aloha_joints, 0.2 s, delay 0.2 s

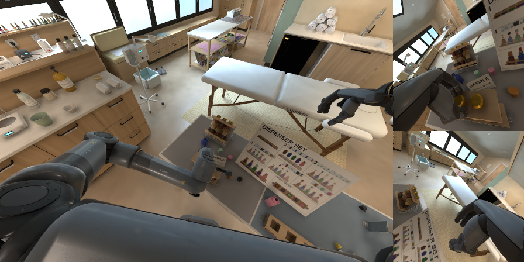R joints 56 117 -60 127 89 -42 32, 522 -389 1316, 0 1 -100, 100 9 0, 40, tips 16 19 124, 26 75 124, 6 75 125, -13 40 67. L joints 45 39 -94 120 4 -86 108, 407 3 1025, 1 -1 -100, -100 -7 -1, 34, tips 17 -22 123, 26 -72 124, 6 -72 125, -13 -40 67. Torso joints 903. Base. Camera 124 12 1650, 60 10 -79, 17 -99 0
[0.780, 0.678, -1.636, 2.093, 0.071, -1.507, 1.887, 0.35, 0.017, -0.022, 0.123, 0.026, -0.072, 0.124, 0.006, -0.072, 0.125, -0.013, -0.040, 0.067, 0.983, 2.035, -1.046, 2.224, 1.545, -0.740, 0.557, 0.42, 0.016, 0.019, 0.124, 0.026, 0.075, 0.124, 0.006, 0.075, 0.125, -0.013, 0.040, 0.067, 0.903, 0.000, 0.000, 0.000]

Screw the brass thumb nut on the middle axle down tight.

[0.781, 0.681, -1.640, 2.091, 0.068, -1.498, 1.882, 0.24, 0.017, -0.030, 0.123, 0.025, -0.065, 0.124, 0.006, -0.064, 0.125, -0.013, -0.040, 0.067, 0.983, 2.034, -1.047, 2.223, 1.546, -0.739, 0.555, 0.42, 0.016, 0.019, 0.124, 0.027, 0.076, 0.124, 0.006, 0.075, 0.124, -0.013, 0.040, 0.067, 0.903, 0.000, 0.000, 0.000]
